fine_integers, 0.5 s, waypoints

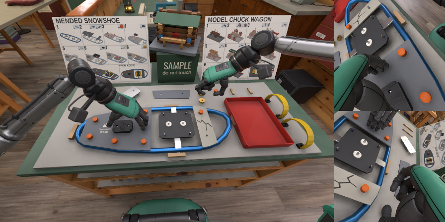R 497 -193 920, 1 -1 -100, 16 99 -1, 16, tips 17 25 106, 17 69 108, 6 43 74, -10 40 66, -21 40 59. L 398 119 882, 2 23 -97, -1 97 23, 96, tips 15 12 123, 21 -106 124, 4 -106 125, -13 -107 122, -28 -104 102. Base. Head -3 43. Camera 139 -4 1276, 63 -5 -78, -6 -100 1
49730,-19256,91970,2561,31249,-115,1588,1704,2527,10637,1735,6884,10791,624,4344,7425,-986,4031,6586,-2135,4002,5863,39757,11881,88198,-73,31037,3585,9600,1513,1227,12299,2106,-10574,12382,392,-10557,12496,-1250,-10688,12155,-2811,-10439,10221,0,0,0,-609,7514

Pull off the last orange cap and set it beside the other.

46642,-16819,89279,1840,31388,-30,1588,1701,2531,10637,1710,6967,10791,626,4345,7437,-987,4032,6588,-2149,3905,5949,39743,11873,86984,-33,31110,4346,9600,1511,1199,12309,2108,-10578,12380,146,-12629,12019,-1250,-10690,12154,-2811,-10439,10221,7,-7,-1,-614,7513
